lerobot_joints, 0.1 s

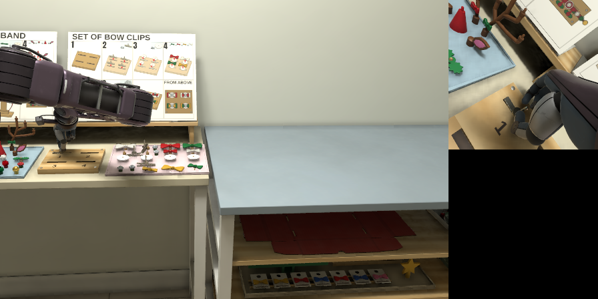R joints 65 27 -92 105 42 -53 44, 458 53 25, -3 3 -100, 71 71 0, 5, tips 14 26 90, 15 52 91, 5 36 62, -8 34 55, -18 33 50. Torso joints 614. Base. Camera -618 -817 578, 88 28 -38, 31 -95 3
{"j1.pos": 65.2, "j2.pos": 27.3, "j3.pos": -91.6, "j4.pos": 105.1, "j5.pos": 41.9, "j6.pos": -53.1, "j7.pos": 44.3, "grip.pos": 7, "thumb_x.pos": 14.4, "thumb_y.pos": 26.3, "thumb_z.pos": 90.4, "index_x.pos": 14.9, "index_y.pos": 52.4, "index_z.pos": 91.5, "middle_x.pos": 5.4, "middle_y.pos": 36.4, "middle_z.pos": 62.1, "ring_x.pos": -8.2, "ring_y.pos": 33.7, "ring_z.pos": 55.3, "little_x.pos": -17.6, "little_y.pos": 33.1, "little_z.pos": 50.0, "t1.pos": 614.0, "forward.pos": 0.0, "left.pos": 0.0, "turn_left.pos": 0.0}

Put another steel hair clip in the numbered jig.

{"j1.pos": 65.8, "j2.pos": 28.7, "j3.pos": -91.4, "j4.pos": 106.4, "j5.pos": 42.8, "j6.pos": -53.2, "j7.pos": 43.8, "grip.pos": 7, "thumb_x.pos": 14.5, "thumb_y.pos": 26.4, "thumb_z.pos": 90.4, "index_x.pos": 14.8, "index_y.pos": 52.4, "index_z.pos": 91.4, "middle_x.pos": 5.3, "middle_y.pos": 36.4, "middle_z.pos": 62.3, "ring_x.pos": -8.2, "ring_y.pos": 33.7, "ring_z.pos": 55.3, "little_x.pos": -17.2, "little_y.pos": 33.1, "little_z.pos": 50.3, "t1.pos": 614.0, "forward.pos": 0.0, "left.pos": 0.0, "turn_left.pos": 0.0}
